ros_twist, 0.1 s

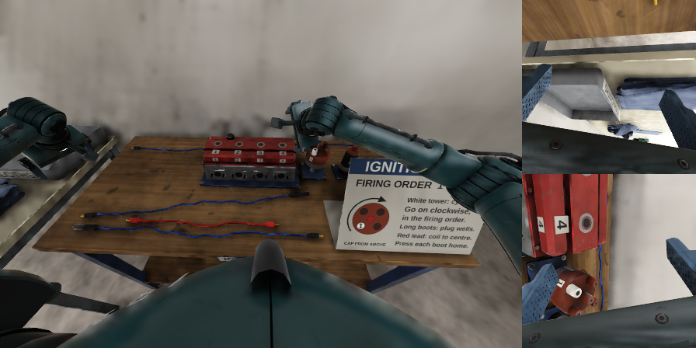R 601 -82 270, 75 15 -64, 59 26 76, 110. L 466 594 233, 19 56 -81, -93 37 4, 110. Base. Head 2 47. Camera 109 3 582, 69 3 -73, 4 -100 0

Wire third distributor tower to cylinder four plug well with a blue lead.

right_twist: {linear: {x: -0.019, y: -0.008, z: -0.013}, angular: {x: -0.09, y: 0.00, z: -0.09}}
right_gripper: {position: 0.070}
left_twist: {linear: {x: -0.010, y: 0.005, z: -0.010}, angular: {x: 0.00, y: -0.04, z: 0.04}}
left_gripper: {position: 0.070}
cmd_vel: {linear: {x: 0.000, y: 0.000}, angular: {z: 0.00}}
head: {pan: 0.00, tilt: 0.00}
